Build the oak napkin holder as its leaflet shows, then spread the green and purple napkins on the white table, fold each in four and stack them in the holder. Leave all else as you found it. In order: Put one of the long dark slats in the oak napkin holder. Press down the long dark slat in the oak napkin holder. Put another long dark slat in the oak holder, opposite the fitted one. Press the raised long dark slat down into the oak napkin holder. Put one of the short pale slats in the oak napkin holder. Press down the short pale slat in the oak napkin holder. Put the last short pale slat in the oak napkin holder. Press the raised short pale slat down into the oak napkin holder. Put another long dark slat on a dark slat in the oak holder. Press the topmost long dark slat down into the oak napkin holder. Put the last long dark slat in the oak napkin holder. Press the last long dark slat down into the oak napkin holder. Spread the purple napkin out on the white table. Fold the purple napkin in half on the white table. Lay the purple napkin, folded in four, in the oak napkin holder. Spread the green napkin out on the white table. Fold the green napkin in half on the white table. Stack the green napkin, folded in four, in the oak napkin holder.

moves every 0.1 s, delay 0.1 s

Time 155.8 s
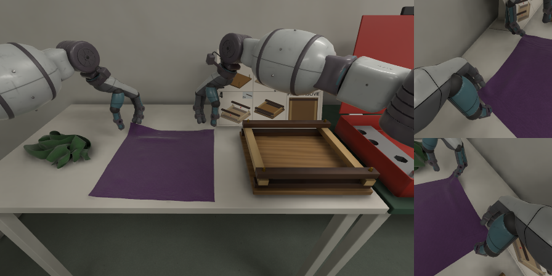C535 R502592406498593463443530577054t521522654i530594655m506599654e593537324 L431592407500598481454483413052t521479653i530406654m506406655e365546298 E500535

R498499466510516497500 L501498459506485501500e469497465
R498501467509516497500 L501504457506484501500e471499464
R498499467509515497500 L501503458506484501500e477499469
R498500467509515496500 L502502458505484502500e479499470
R498500467509516496500 L502502459505485502500e484499475
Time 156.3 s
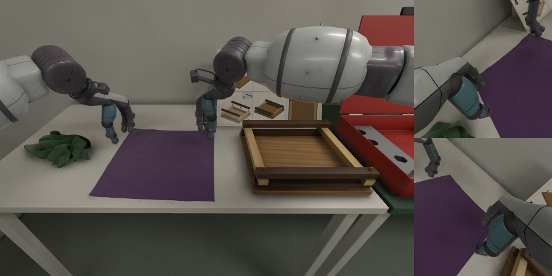C535 R501591388496598482470516594052t521522654i530594655m506595654e611528316 L431590385501600494482494402052t521479653i530406654m506406655e349544280 E500535

R498500468509516497500 L501502466504487501500
R498502469508515497500 L501502474503490501500
R498501474507513497500 L501501486
R498501480505510497500
R499501489502506498500 L500501501499500500500
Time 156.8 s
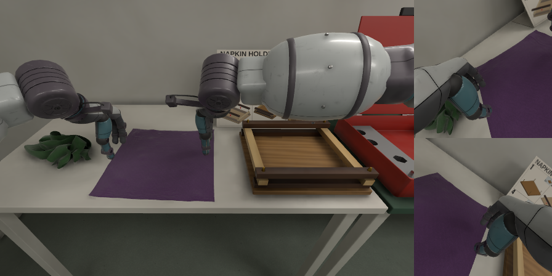C535 R500592373499600499497501600052t521522654i530594655m506594654e613523314 L432591371500600501499501400052t521479653i530406654m506406655e343544270 E500535

R499501497500502499500
R500500500
hold
hold
hold
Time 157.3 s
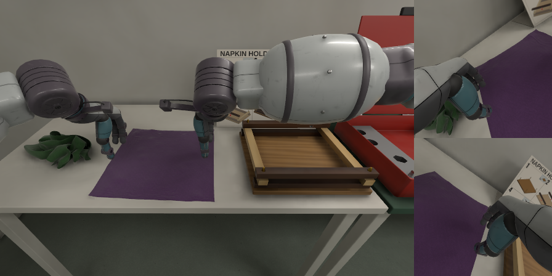C535 R500592371500600500501500600052t521522654i530594655m506594654e612522314 L432591372500600500499500400052t521479653i530406654m506406655e343544270 E500535

R499514500500503500500 L499512506500503500500
R499527499500505500500e492512506 L497524511500505500500
R499530500499505499500e492512507 L497527511499505500500e501508501
R499522500500503499500e494509504 L498520508500504499500e501503501
R500516499500502500500e498507502 L499515504
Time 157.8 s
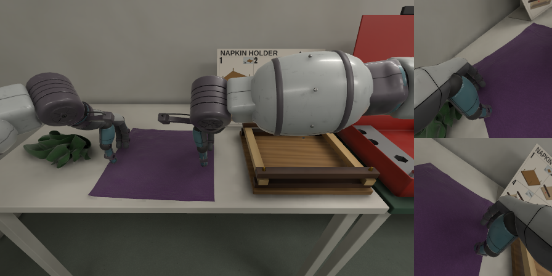C535 R500601371501600499507501600052t521522654i530594655m506594654e609526316 L431600375500600499493499400052t521479653i530406654m506406655e344547270 E500535

R501513498 L500513500
R500507500 L500507500
Lm500499500
Rt500499500
hold
Rt500501500i500498500m500499500 Lt500498500i500501500m500501500
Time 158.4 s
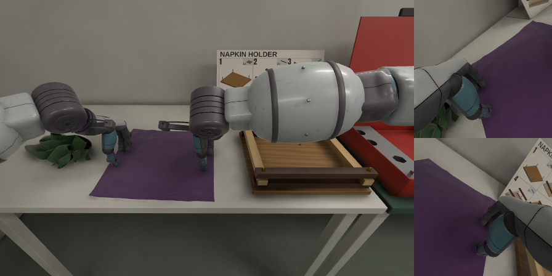C535 R500605371500600499508501600051t521522653i530594655m506594654e608529318 L431603376501600501492501400052t521479653i530406654m506406654e344548271 E500535

Rt500505500i500495500m500495500 L499506500t500495500i500504500m500504500
hold
Ri500495500m500495500 Li500504500m500504500
Rt500505500i500495500m500495500 Lt500496500i500504500m500504500
Ri500495500m500495500 Lt500496500i500504500
Rt501505500i500495500m500495500 L499506501t500496500i500504500m500504500
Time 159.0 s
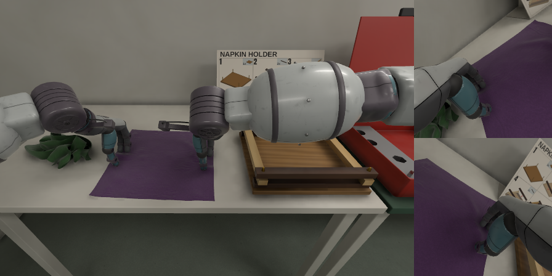C535 R499605371500600499508501600041t521526654i530588655m506587654e608529318 L431603376501600500492500400045t521476653i530410654m506412654e344548271 E500535

Rt501506500i500495500m500495500 Lt500495500i500504500m500504501
Rt501506500i500495500m500495500 L500506501t500495500i500504500
Rt500506499i500495500m500495500 Lt500495500i500504500m500504500
Rt500507499i500495500m500495500 L499506501t500495500i500504500m500505500
Ri500495500m500495500 Lt501494500i500504500
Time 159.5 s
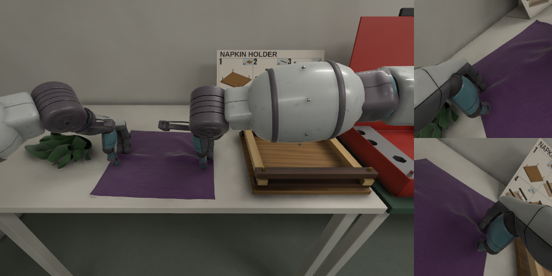C535 R499605371500600499508501600028t521531653i530580655m506580654e608529318 L431603376501600500492500400036t521473653i529415654m506418654e344548271 E500535

Rt500504500i500495500m500495500 L500506501i500504500m500504500
Rt500503500i500495500m500495500 Lt500493499i500504500m500504500
Rt500504500i500495500m500495500 L499506501t500493499i500504500m500504500
Rt500504500i500495500m500495500 L499506501i500504500m500504500
Rt500504500i500495500m500495500 Lt500495500i500504500m500504500
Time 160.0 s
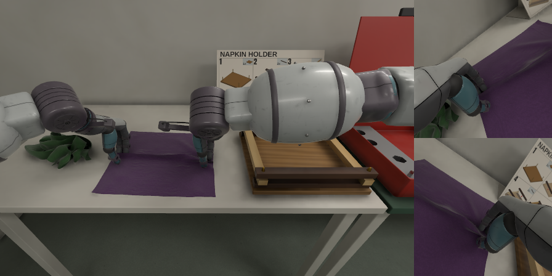C535 R499605371500600500508500600015t521537653i530573655m506572654e608529318 L431603377501600500492500400024t521466653i529421654m506424654e344548271 E500535

Rt500504500i500495500m500495500 Li500504500m500504500
Rt500505500i500495500m500495500 L499506500t501496500i500504500m500504500
Rt500505500i500495500m500495500 Lt500495500i500504500m500504500
Rt500505500i500494500m500495500 L500506501t500495500i500504500m500504500
Rt500506500i500494499m500495500 L500505501t500494500i500504500m500504500
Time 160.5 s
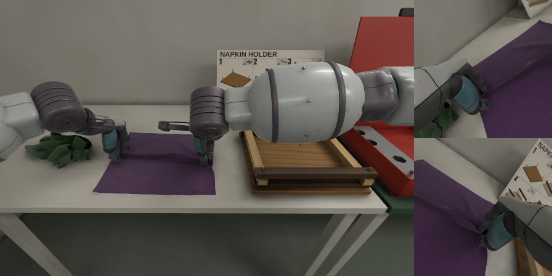C535 R499605371500600500508500600003t521542653i530566655m506565655e608529318 L431603376501600500492500400015t521463653i529427654m506430654e344548271 E500535

R500504501t500507500 L500504502t501493499i500504500m500504500
R501499501t501506499i500496499 L499500502t501492499i500504500m500504500
R501493501t501512496i500491497m501496498 L499494501t501493499i500504500m500505500
R500486501t502518494i499487495m501493497 L500485500t500495500i500505500m500505500
R500480499t502520494i499486495m501493497 L500479500t500496500i500505500m500504500
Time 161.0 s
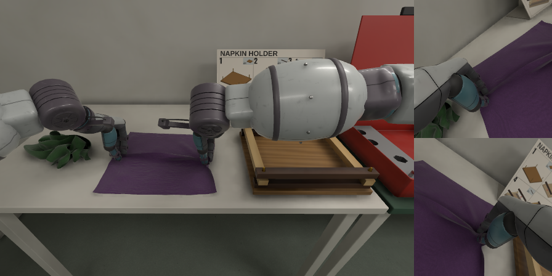C535 R500603371500600499508501600000t521544654i530563655m506561655e609528316 L431601376501600499492499400000t522455653i529432655m506436654e344548270 E500535

R500479499e500486498 L500479500t500496500i500505500
R500483500 L500483500t500495500i500506499
R500490500t502520493 L500490500t500494500
Lt500494498m500503499
Lt501487496i500509497m500505498
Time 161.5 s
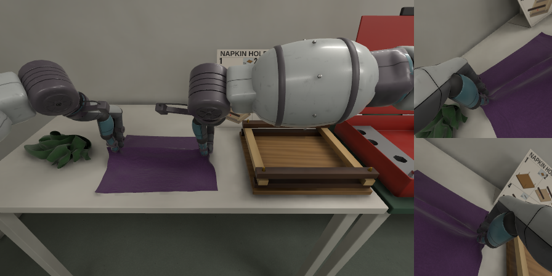C535 R500594371500600499508501600000t521544654i530562655m506560655e609523316 L431593376501600500492500400000t521454654i530436655m506438655e344545271 E500535

Lt502481494i499514495m501507497
Rm500495497 Lt503479493i499514495m501506497
Lt503479493
hold
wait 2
R500489494498499500500 L500489492498499501500
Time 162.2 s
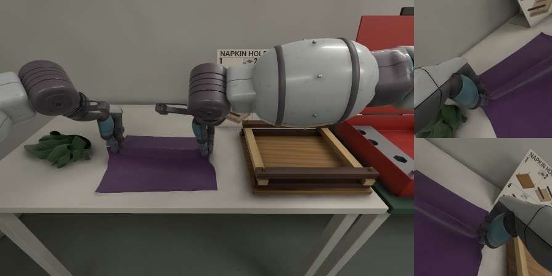C535 R500594371500600499508501600000t521544654i530562655m506559654e609523316 L431593376501600500492500400000t520454654i530437655m506439655e344545271 E500535

R500477487496498500500 L500477483496498501500
R500466480495498501500e506482493 L500466475494498500500e497484495
R500462476494497501500e506478492 L500461470493497500500e497482495
R500460474493497500500e505478492 L500459468493497501500e497483495
R500463472492497500500e505481492 L500462465492498501500e498485495
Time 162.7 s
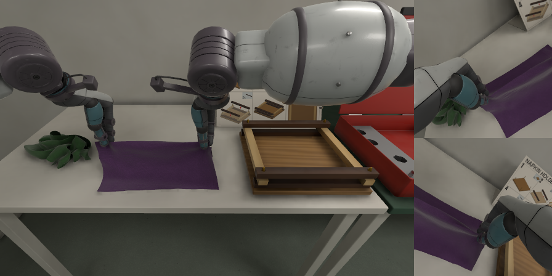C535 R500579361500600491504509600000t521544654i530562655m506559654e612516313 L431578364500600491496491400000t520454654i530437655m506439655e343539269 E500535

R500467468492498500500e505483492 L500467462491498500500e497487492
R501473461492498500500e505485493 L500473458491498500500e494487490
R501480455492499500500e505488493 L500480453492499501500
R500487452492499500500e504490494 L500485450492500501500
R500492451492500499500e504490495 L501491450492500500500
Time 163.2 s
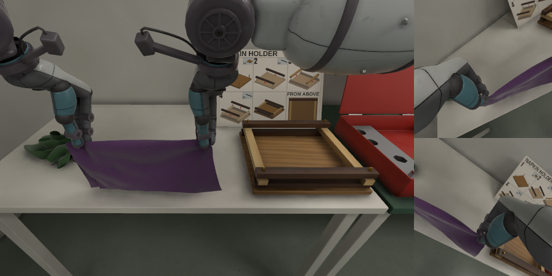C535 R500564340499598478501522598000t521544654i530562655m506559654e615507309 L431563341500598478499478402000t520454654i530437655m506439655e340533263 E500535

R501499453493500499500 L501498454493500500500
R501518472494500500500 L500518471494500500500
R500538494496500500500 L500538493
R500548514496500500500e497526509 L501548514496500500500
R500546526496500500500e499525508 L500546526496500500500
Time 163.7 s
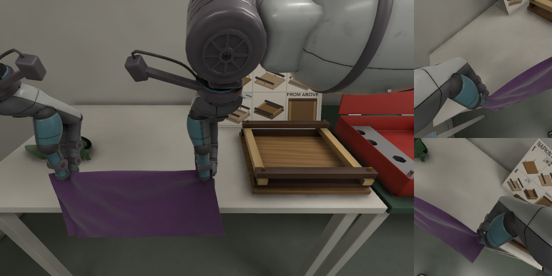C535 R500573326500595470500530595000t521544654i530562655m506559654e616509309 L431572326500595470500470405000t520454654i530437655m506439655e336535255 E500535

R500535537495500500500e497522508 L500535536495500500500
R501526544494500500500e494519508 L500526544494500500500
R501520550493500500500e489517510 L501520550493500500500e519503538
R500516553492500500500e488515510 L501517552492500500500
R500515553492500501500e482515512 L500515553492500500500
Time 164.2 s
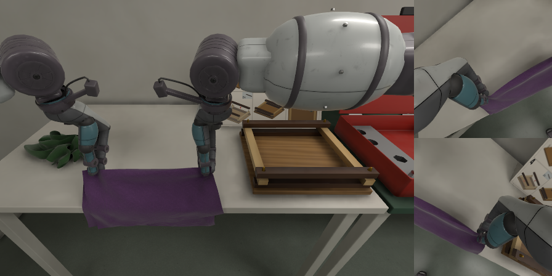C535 R500589347501591458500542591000t521545654i530562655m506559654e613521314 L431588347500591458499458409000t520454654i530437655m506439655e343539269 E500535

R500516552492501501500e481514512 L500516552493500500500
R500516552493501500500 L500516552493500501500
R500515552493500500500 L500515552493500501500
R500515551495500500500 L500515551495500500500
R501516547497500500500e472511512 L501516547497500500500e530504530
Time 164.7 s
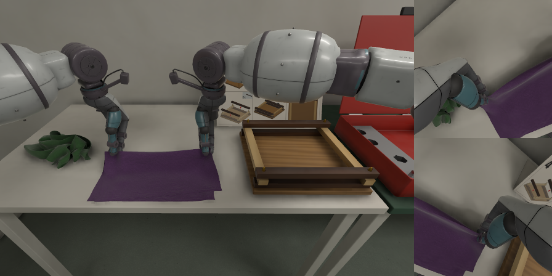C535 R500597375500583444501556583000t521545654i530562655m506559654e600529321 L431596375500583444500444417000t520454654i530437655m506439655e359542291 E500535

R500513538499500500500e476507509 L500513538
R500510527e483506506 L500509528
R500505514 L500505514
hold
hold
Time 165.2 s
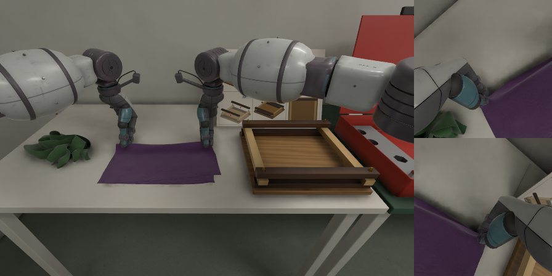C535 R501603390500581442501558581000t521545654i530562655m506559654e589534325 L432602390500582442500442418000t520454654i530437655m506439655e371544303 E500535

hold
hold
L500500501
Rt501516495i499491497m500499499 L500499501t503484494i500509496m500503497
R500499501t501500498i500508501m500514501 L500498502t502500498i500493501m500488500
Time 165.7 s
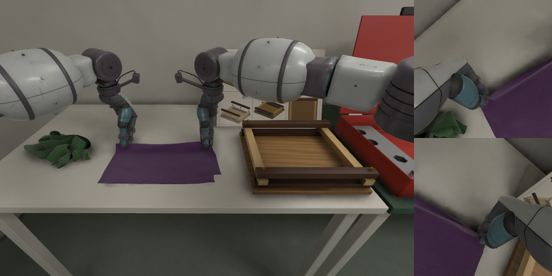C535 R501603390500582443501557582000t521545654i530562655m506560654e589534325 L431601390500582443500443418000t520454654i530437655m506438655e371544303 E500535

R500499502t500483500i500524502m500525502 L500498502t501519500i500476501m500473500
R500499503t500476500i500530501m500528501 L500499502t501526500i499472500m500469500
R500499503t500477500i500528498m500518499 L500499503t500525501m500477500
R500500503t500488500i500520498m500513499 Lt500512500i500484499
R500502503i500516498m500515499 L499503503i500488499m500488501
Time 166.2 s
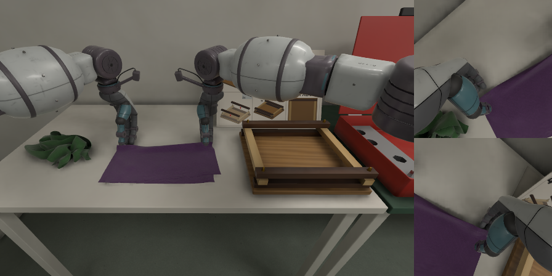C535 R500601391500582443501557582044t521522653i530587655m506586654e588533326 L432599392500582443500443418046t521477654i529412655m506411654e371544304 E500535

R500501503t500499500i500513499m500514500 L499502504i500489499m500489500
R501497504i500512499m500513500 L499496504i500490499m500490500
R501490504i500509500m500509501 L500487504i500492500m500492500
R498481503500498501500 L503479501500503499500i500498501m500499501
R495472502502494502500i500497502m500497501e499488499 L508475495503508498500i500504501m500504501
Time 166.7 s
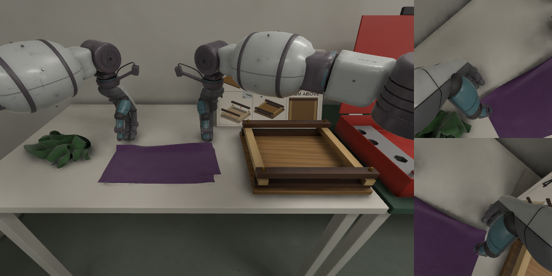C535 R501598392500582443500557582061t521521653i530603653m506602654e588532325 L431595392500582443499443418060t521479654i530399654m506399654e372542304 E500535

R491476499503489503500i500493502m500493501e499490499 L511480488505512497500i500506501m500506501
R488488497504486504500i500493501m500493500e501497499 L513490483505515496500m500505500
R486499497505484505500i500495500e503502499 L514499482505516495500
R486502497505484506500 L514502482506516495500
R487500496505484506500 L514501482506516494500
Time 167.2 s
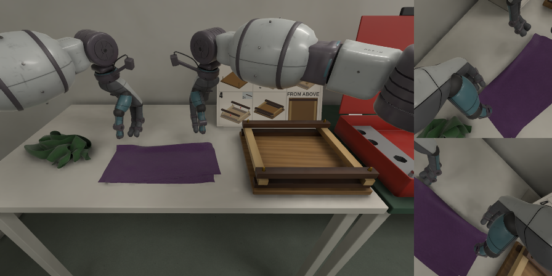C535 R495590392507586450476550583055t521520653i530596655m506596654e588529325 L438589385492587452474452416054t521479654i530405655m506405655e368541300 E500535

R487499495505484505500 L515501480505517494500
R487500495505484505500 L514501480505517495500e489503489
R486501496505484505500 L514500481506516495500
R487501496505484505500 L514500482506516494500
R487500496505484506500e502506500 L514501481505516494500
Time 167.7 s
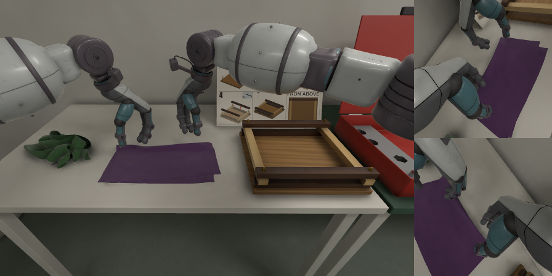C535 R488590390512592462447539576054t521520653i530595655m506595654e589533325 L445589376487593467445465424054t521479654i530405655m506405655e361544294 E500535

R487500495505484506500 L513502481505516495500
R487500495505484505500 L514501481506516495500
R487501495505484505500 L514501481506517495500
R487500496505484506500 L513501481505517495500
R488501496505484505500 L513500481505516494500e492503490
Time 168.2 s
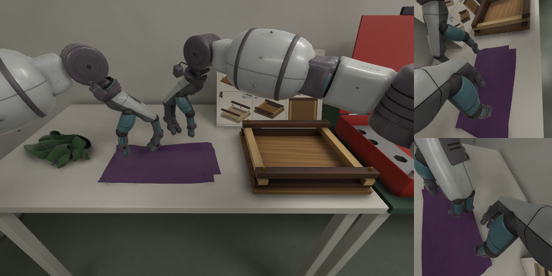C535 R481590388513596475423525559054t521520653i530595655m506595654e590537325 L453590366487598482421479443054t521479654i530405655m506405655e356548288 E500535

R488500496505484505500 L513501481505516494500
R487500495505483505500e498508500 L512501481506516495500
R487501495505483505500 L513502481506516495500
R488500496504484506500 L513501482506516495500
R489501496504484506500 L513502481505517495500
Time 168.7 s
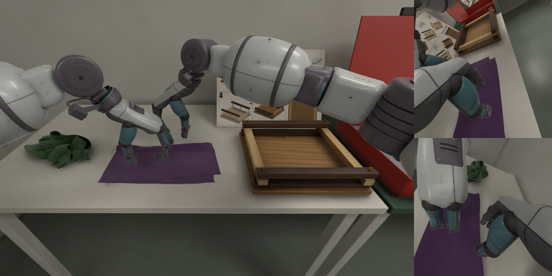C535 R473591386509599488406513533054t521520653i530595655m506595654e588543326 L460591356493600497405492468054t521479654i530405655m506405655e353550283 E500535

R488501497505484505500 L512501483505515495500
R488501496505484505500 L509501486504512496500
R489501496504486505500e495508501 L506500491502508497500
R491501497504488504500 L503500496
R494500499503492502500 L501500500500501500500
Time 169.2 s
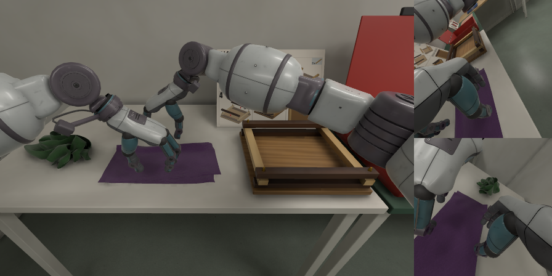C535 R467591385501600499400501504054t521520653i530595655m506595654e585549326 L466591349500600505401501490054t521479654i530405655m506405655e351554281 E500535

hold
L500500500
hold
hold
R500514498 L500513503
R499527496 L500525506
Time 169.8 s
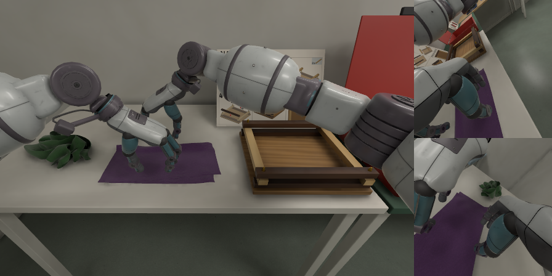C535 R466592385500600500400500501054t521520653i530595655m506595654e585550326 L466591349500600506400500490054t521479654i530405655m506405655e351554281 E500535

R499529497499500500500 L501526506e502508501
R500521499 L501520504e501504500
R500516499 L500515501
R500513499 L500512500
R500508499 L500508500
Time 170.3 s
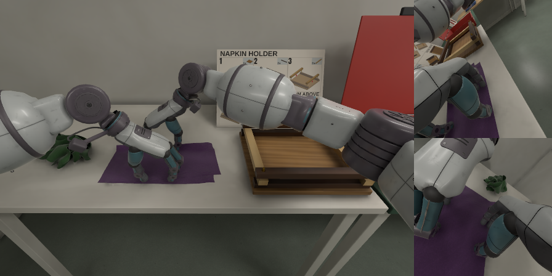C535 R466604383500600500400500501054t521520653i530595655m506595654e585557326 L466603352500600505401500490054t521479654i530405655m506405655e352558281 E500535

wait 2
R500505501t501501500
R500506501 Li501500500
hold
Lt501500500
Rt501501500
Rm500500501
Rt501502500i500499500m500499500 Lt501498500i500502500m500502500
R500506500t501505500i500496500m500495500 L499506501t501495500i500505500m500506500
hold
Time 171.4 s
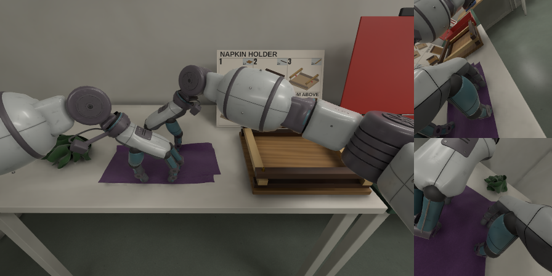C535 R466605384500600500400500501054t521520653i530595654m506595654e585558326 L466603352500600506401500490054t521480653i530405655m506406655e352559282 E500535

Ri500495500m500495500 Lt500495500m500506500
Rt500505500i500496500m500495500 L499506500t500495500i500505500m500506500
Ri500496500m500495500 Lt500495500i500505500m500506500
Rt500504500i500496500m500495500 L499506501t501495500i500505500m500506500
Rt500505500i500496500m500495500 Lt501495500i500506500m500506500
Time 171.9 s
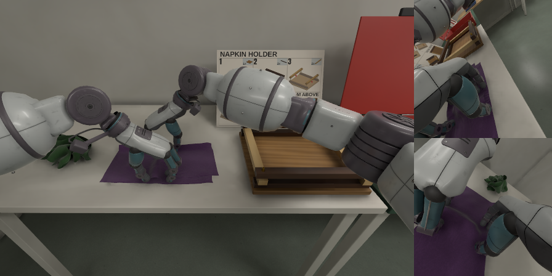C535 R466605383500600500400500501043t521525653i529590654m506587654e585558326 L466603352500600506401500490042t520475653i530410655m506416655e352559282 E500535

Ri500496500m500495500 Lt501494500i500506500m500506500
Rt501505500i500496500m500495500 Lt501494500i500506500m500506500
Rt501506500i500496500m500495500 Lt501494500i500507500m500506500
Rt501506500i500496500m500495500 Lt501494500i500507500m500506500
Rt500506500i500496500m500495500 Lt500494499i500508499m500506499
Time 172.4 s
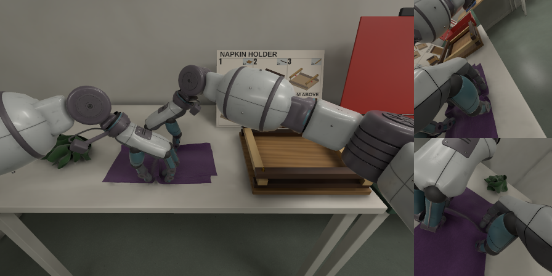C535 R466605383500600500400500501033t521529654i529584654m506579654e585558326 L466603352500600506401501490029t521469654i530415655m506425655e352559282 E500535

Rt500506499i500496500m500495500 Lt500494499i500508499m500506499
Rt500507499i500496500m500495500 Lt500494500i500508500m500506500
Ri500496500m500495500 Li500506500
Rt500505500i500496500m500495500 Lt500496500i500507499m500505500
Ri501496500m500495500 Lt500495500i500509499m500506500
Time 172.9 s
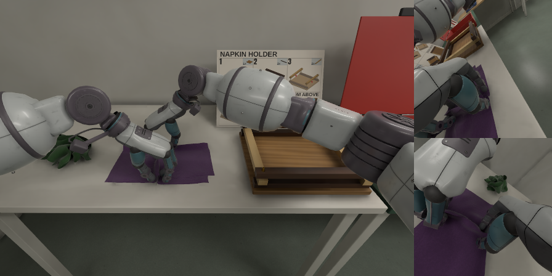C535 R465605383500600500400500501019t521536653i529578654m506572654e585558326 L466603352501600506401501490014t521462654i530423656m506433655e352559282 E500535

Rt500504500i501496500m500495500 Lt500494500
Rt500505500i500496500m500495500 Li500506500m500505500
Rt500506500i500496500m500495500 Lt500498499i500507499
Rt500506500i500496500m500495500 Li500507499
Rt500507500i500496501m500495500 L499506501i500507499
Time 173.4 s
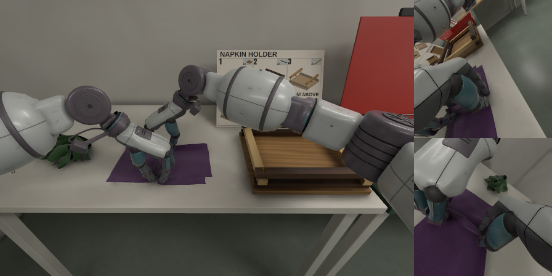C535 R466605383500600500400500501008t521539654i530572654m506565655e585558326 L466603352500600506401500490004t521460654i530433655m506438656e352559282 E500535

Rt500508499i500496500 Li500506500
R500505501t500509499i500495500m500497500 L498504501t501497500i500503500
R500500501t500506499i500494499 L498499501t501491498i500504498m500503498
R500495500t500503499i500493499e501494501 L499493501t502484496i500508496m500505497
R500487500i500493499m500498499e501490501 L500486500t502481494i499510495m501506496
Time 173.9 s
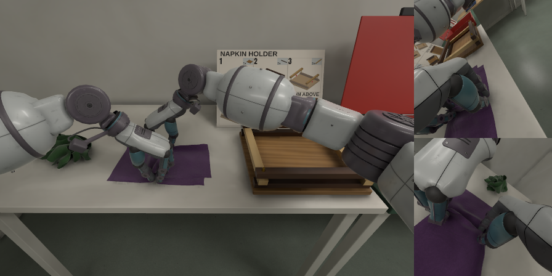C535 R466604383500600500400500501000t521544654i530568655m506562656e585558325 L466602352500600505401500490000t522457653i530438654m506439655e352558281 E500535

R501480500i500494499e501489501 L500480499
R500478499t501510498i499496498m500496498e500489501 L500479499
R500483499t502516495i499493496m501495497e500491501 L500483500t501487496
R500490501t502521493i499490495m501493496 L500491501
R500497501 L500497501
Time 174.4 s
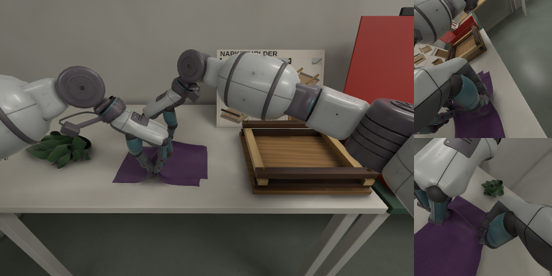C535 R466595383500600500400500501000t521545654i530565654m506562655e585552326 L466593352500600506400500490000t522453652i529440653m506439654e352555282 E500535

hold
hold
hold
R503486500 L503486500
R506470500 L505470500e503486507
R508456500 L508457499
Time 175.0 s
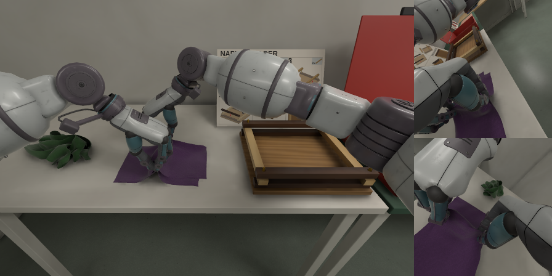C535 R466592383500600499400500501000t522545654i530565654m506562655e586551326 L466590352500600505400500490000t522453652i529440653m506439654e353554283 E500535

R510452499e504474500 L511451499
R515449500e508472498 L516449501
R522453501e512476496 L522454502499500500500
R535467503e521485493 L534467502
R546480504e529493490 L545480504499500500500
